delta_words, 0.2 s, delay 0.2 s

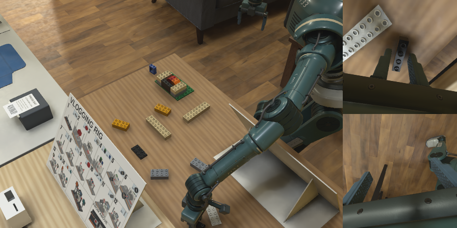R 387 1061 1581, 0 100 1, 89 0 -45, 110. L 73 1122 565, 0 100 0, -54 0 -84, 31. Base. Camera 1144, 0 73 68, 100 0 0

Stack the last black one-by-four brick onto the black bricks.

R right 0 tipaway 0 L down 2 away 1 tipaway 0 close 24 B500500500
